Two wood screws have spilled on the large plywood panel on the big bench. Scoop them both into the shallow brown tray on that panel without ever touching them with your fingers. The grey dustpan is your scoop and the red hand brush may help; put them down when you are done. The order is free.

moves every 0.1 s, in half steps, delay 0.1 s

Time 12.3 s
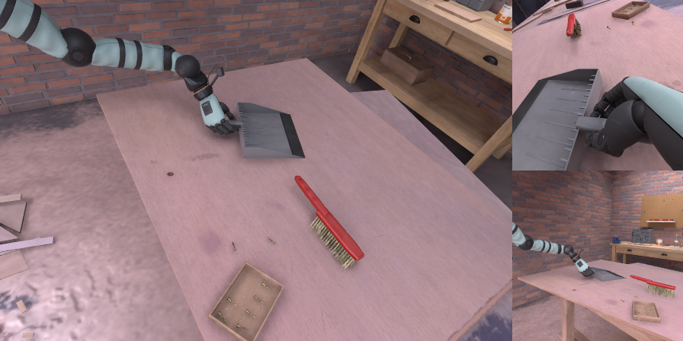C546 R504670459565570529514527405013t515531624i522563625m505554626r489553622l470554609e393613450

R500494500501500497500t503526490i499483494m500492496
R499488498501500495500t504527489
R497478499500500493500t504530487i498481493m500492496
R497468499500500488500t505533484i498479491m500491495
R496462500503500485500t506536482i498476490m500490495
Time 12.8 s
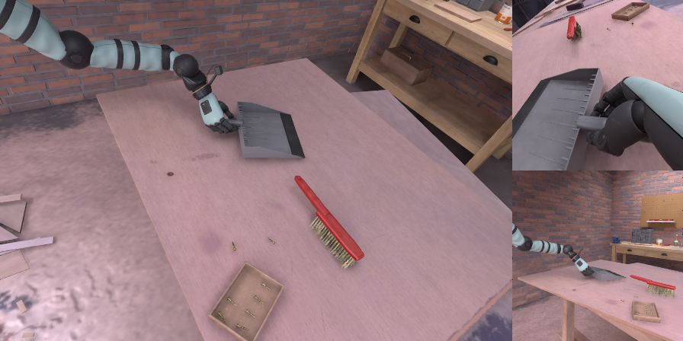C546 R504667459567568530514527405011t514532624i522563625m505554625r489553622l470554609e392615450

R493460500503500485500t506537482
R496470500503500489500t506536482
R500486500
hold
hold
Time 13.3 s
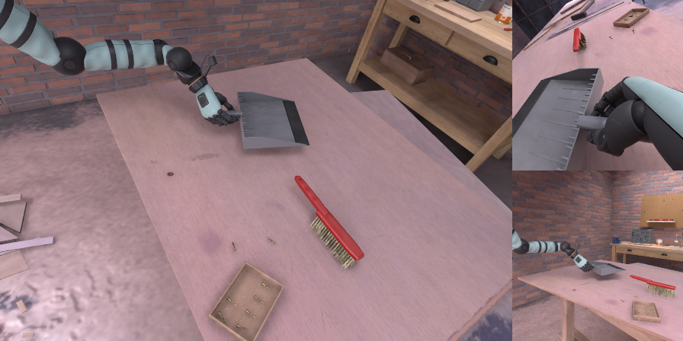C546 R503659459573561531517528405010t514533624i522563625m505553625r489553622l470554609e387619448

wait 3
R503498501
R503498501500500496500
hold
hold
B498500500
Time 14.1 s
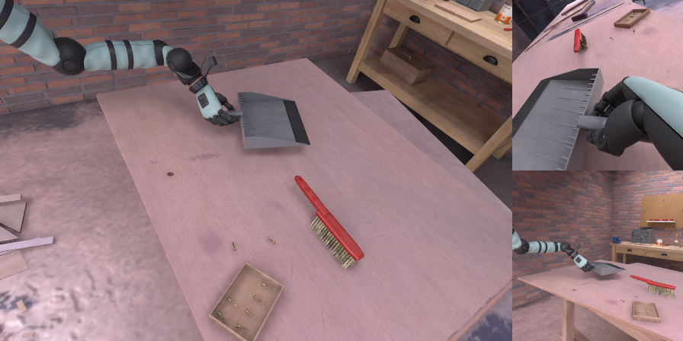C546 R503659459574560531517527405010t515533624i522563625m505553625r489553622l470554609e387619448

B491500500
Rm500492496 B479501500
B466502500
B455503500
Ri498475489 B447504500
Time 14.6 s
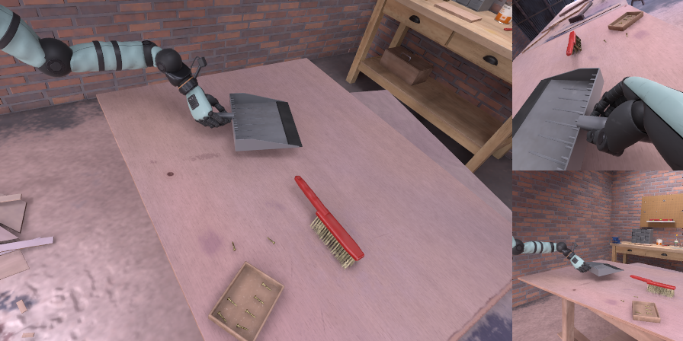C546 R494659454574560531517528405010t515533624i522564625m505553625r489553622l470554609e380619444

B441505499
B439505499
B440504500
B444504500
B450503500
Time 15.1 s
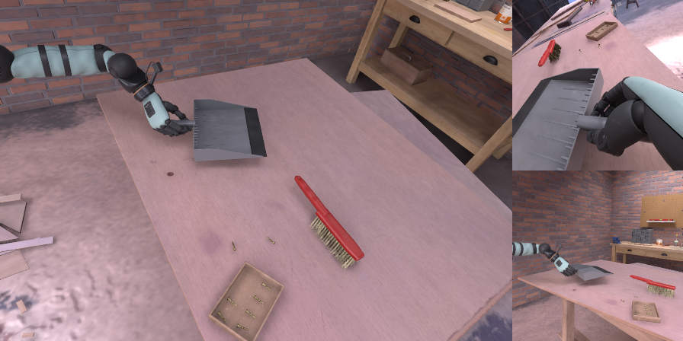C546 R464659438574560531517528405010t515533624i522563625m505553625r489553622l470554609e351619430

B460503500
B471502500
B483501500
hold
hold
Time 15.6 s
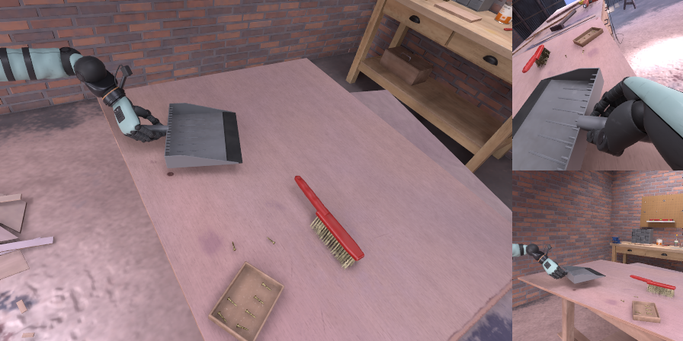C546 R449659430574560531517527405010t515533624i522563625m505553625r489553622l470554609e333619420

R504498502
hold
hold
hold
R497502458500506500500
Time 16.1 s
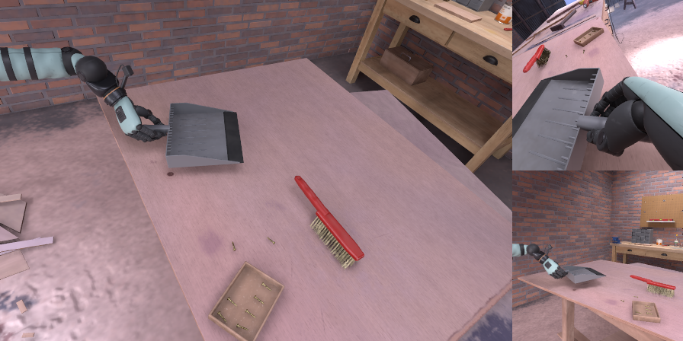C546 R450659431574560531517528405010t515533624i522563625m505553625r489553622l470554609e333619421

R492506414500512500500
R492506394500516500500t507536482i498474489m500493497
R493504400500516500500
R495504404499516498500
R491508401499514498500
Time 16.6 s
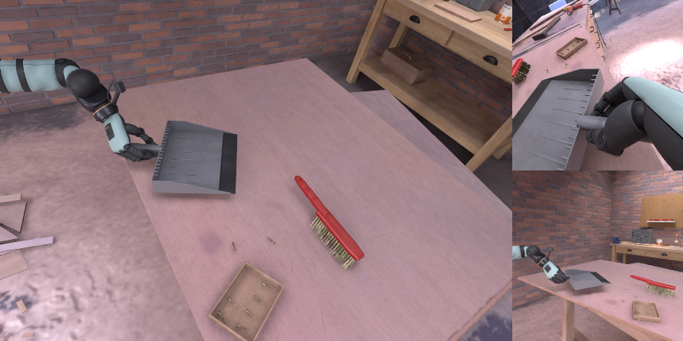C546 R448661407576561522505528404011t515533624i522563625m505553625r489553622l470554609e332623413

R491506401500514500500
R494506402500516500500
R496512410498514501500
R496520421500512504500
R500530452502508508500
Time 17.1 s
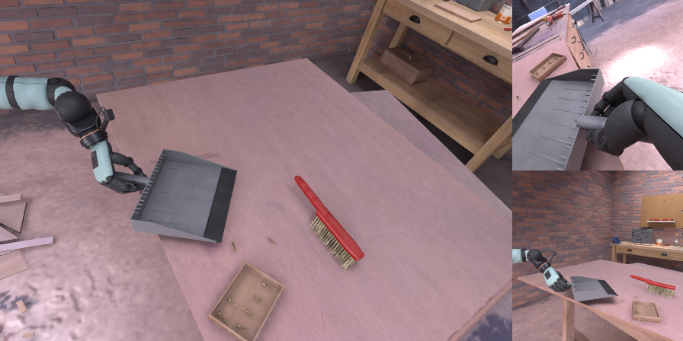C546 R446664380577563511492527404011t515533624i522564625m505553625r489553622l470554609e332625403

R506536478501504509500
R502524496
R500506500
R498502501500500500500
hold
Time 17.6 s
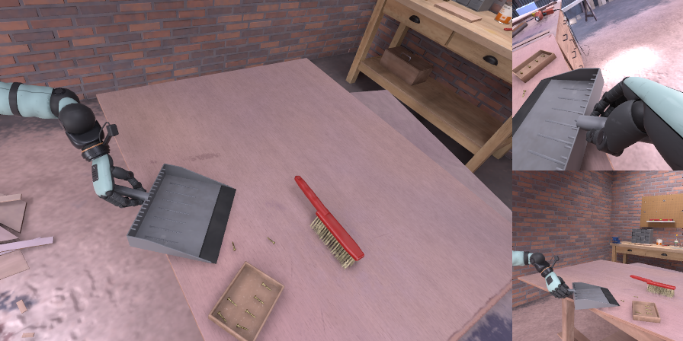C546 R446670375574567509487527405010t515533624i522564625m505553625r489553622l470554609e335623401

R500502500501500502500t505528489i498480492m500496498
Rt501510497i499493498m500498499
R500500500t500499500i500501500m500501500
Rr500501500l500501500
Ri500501500m500501500r500502500l500502500
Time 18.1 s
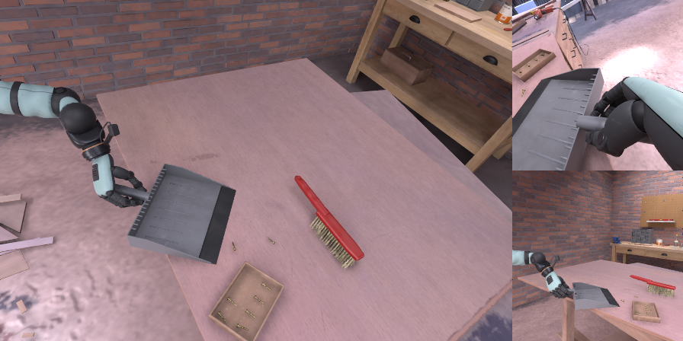C546 R446670375573568510487528405014t515531624i522565625m505554625r489554622l470554609e336623401

Rt500500499m500501500r500502500
Rt500498500i500503500m500503500r500504500l499503500
Rt500495500i501507500m500509500r499508500l498508500
Rt500491500i501509500m500519500r499514500l497514500
Rt500491500i501510500m500515499r499510500
Rt500491500i501510500m500513500r499513500l498511500
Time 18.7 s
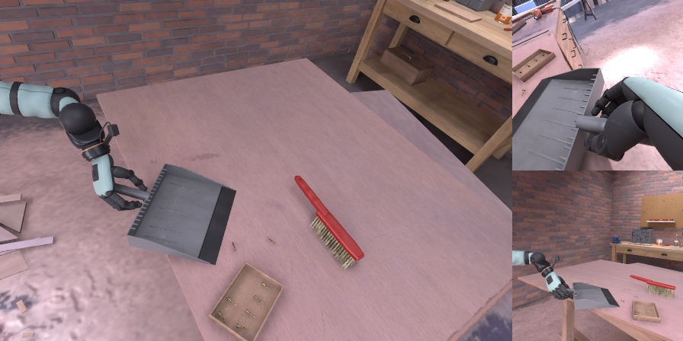C546 R446670375573568510487528405028t515525624i523572625m505565626r488563622l468564609e336623401

Rt500491500i501510500m500509500r499511500l497513500
R499490498t500492500i501508500m500508500r499512500l498511500
R498458492i500504500m500505500
R498432489497496499500i500501500l499503500
R505434497491488501500i500498500l500501500
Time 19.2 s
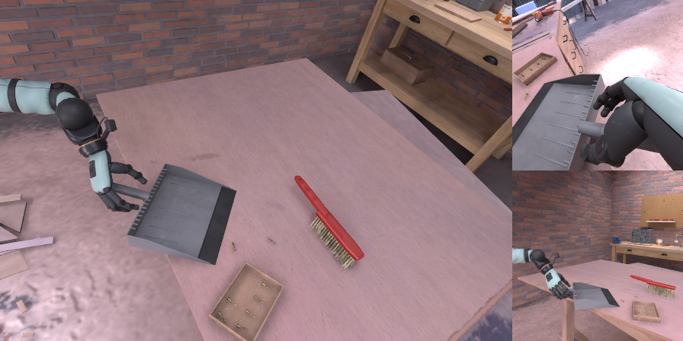C546 R446664374573567510488527405057t515512624i524586626m505582625r486582622l465582609e336623401

R507452508484480505500i500497500
R510474517482474506500i500497500
R513490523481470507500
R511498524481470507500
R512496525480470505500
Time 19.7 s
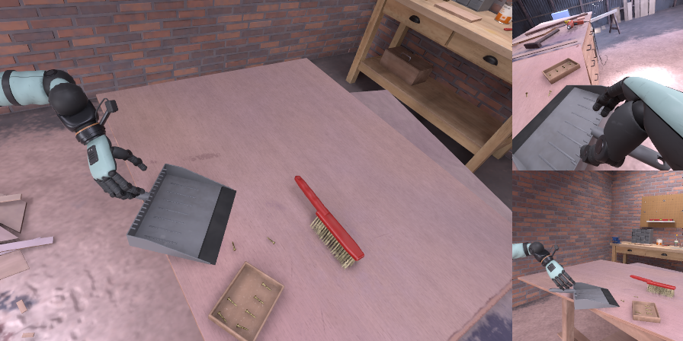C546 R448655378567573515509512401056t515511624i524583626m505582625r486582622l465582609e335623401

R511496524480470505500
R511496524481470504500
R513496523481470504500
R511496524481470507500
R512496525481470507500
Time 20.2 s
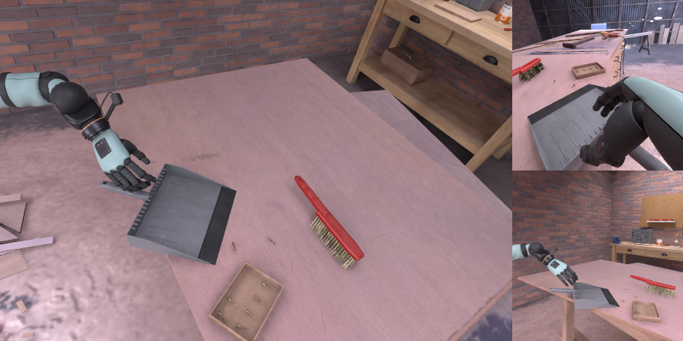C546 R451654385558579519537495407056t515511624i524583626m505582625r486582622l465582609e333625401

R512496525480470505500
R511496524480470505500
R512496525482472506500
R512496525482472506500
R512496525480470505500
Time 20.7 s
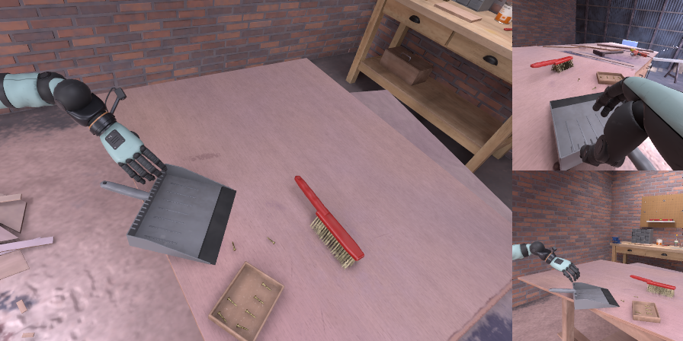C546 R454653392548586518562481424056t515511624i524583626m505582625r486582622l465582609e332625400

R512496525480470505500
R512496525482470506500
R512496525482470506500
R511496524481470507500
R512496525481470507500
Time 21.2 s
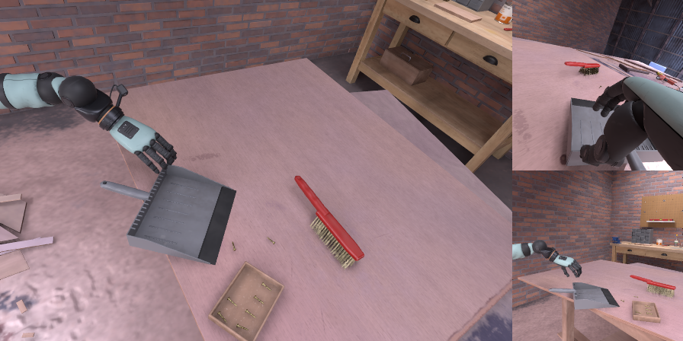C546 R457652399538591513582473449056t515511624i524583626m505582625r486582622l465582609e334625399

R512496525481470504500
R511496526481470504500
R511496526481472507500
R513496527481472507500
R513496527482470506500
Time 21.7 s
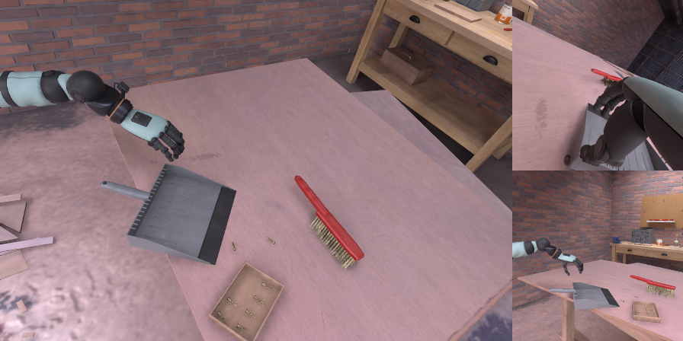C546 R460652405531595506593471477056t515511624i524583626m505582625r486582622l465582609e337622399

R511496526482470506500
R511498526480470505500
R511496526480470505500
R511498526481470507500
R512496525482470506500
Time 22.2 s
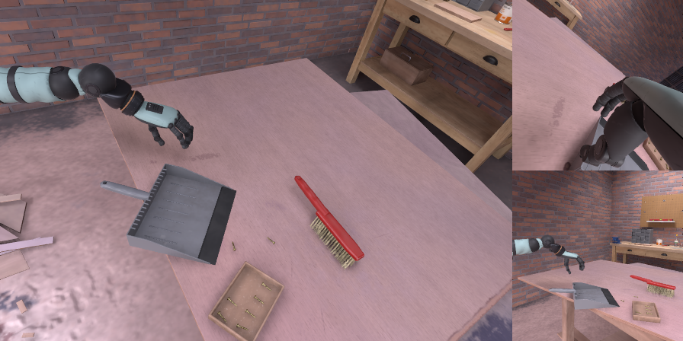C546 R463651413525597494596476513056t515511624i524583626m505582625r486582622l465582609e342617399

R512496525482472506500
R511498526481472507500
R510496529481470507500
R511496526481470507500
R510498522484474505500
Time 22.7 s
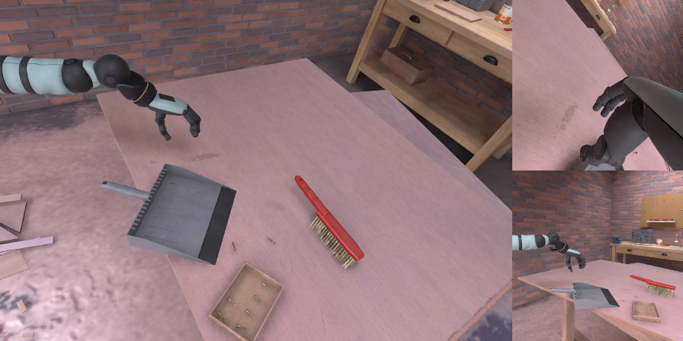C546 R466650420522596483589487543056t515511624i524583626m505582625r486582622l465582609e350610400

R505498513492486502500
hold
R498502501500500500500
hold
R500500500
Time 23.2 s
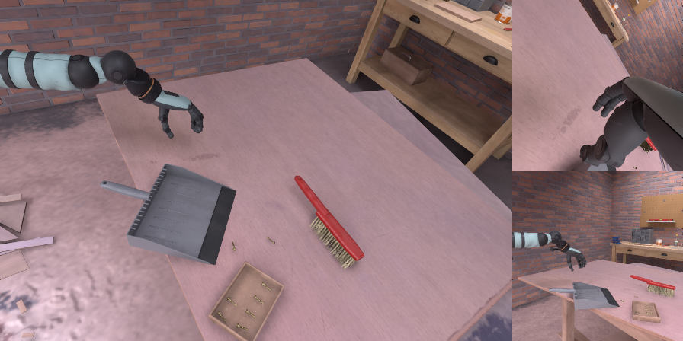C546 R467650422522595479585491552056t515511624i524583626m505582625r486582622l465582609e353605401

B501499500
B503495500
B507488500
B512481500
B516474500
B519467500
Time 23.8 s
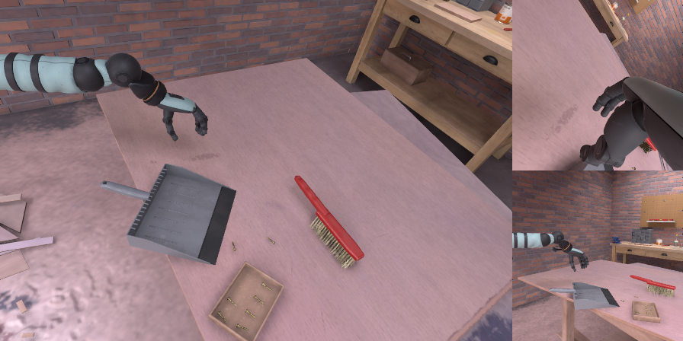C546 R470650420522595479585491552056t515511624i524583626m505582625r486582622l465582609e358606398

B523461500
B526456500
B529451500
B531447499
B532444499
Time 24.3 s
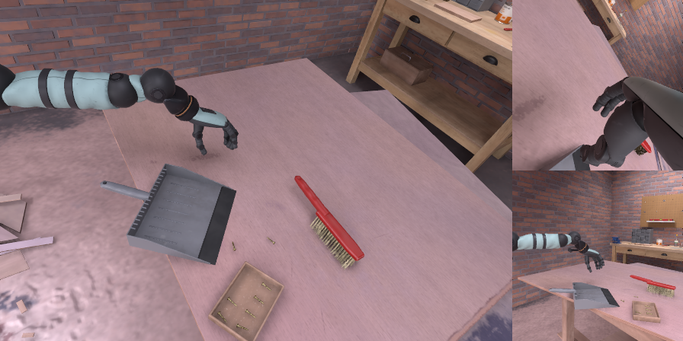C546 R495650407522595479585491552056t515511624i524583626m505582625r486582622l465582609e381606386

B534442500
B535441500
B534441500
B534442500
B533444500
